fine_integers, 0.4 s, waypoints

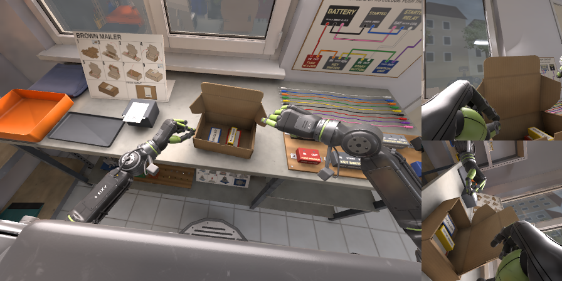R 453 -165 184, 66 23 -71, 7 93 37, 37, tips 15 11 125, 15 83 125, 7 44 75, -10 40 66, -21 39 60. L 443 110 127, 48 -74 -47, -66 6 -75, 0, tips 14 -37 124, 18 -49 125, 6 -44 69, -10 -41 61, -21 -40 55. Base. Head 6 56. Camera 91 7 593, 56 6 -83, 10 -100 0
45260,-16469,18385,2543,23917,4217,3744,1517,1069,12484,1522,8266,12529,650,4359,7482,-995,3988,6606,-2104,3864,6007,44290,11048,12675,-14234,22770,-16082,0,1444,-3737,12364,1823,-4874,12483,617,-4418,6858,-976,-4079,6092,-2106,-3985,5501,0,0,0,986,9745

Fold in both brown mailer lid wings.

45259,-16477,18379,2544,23917,4216,1751,1523,2235,12421,1520,6921,12535,649,4360,7492,-1001,4000,6575,-2073,3854,6014,45257,11912,13803,-11088,23864,-14139,1875,1443,-2211,12354,1617,-7207,12625,617,-4355,7387,-976,-4079,6292,-2122,-3884,5946,-8,3,1,1013,9741
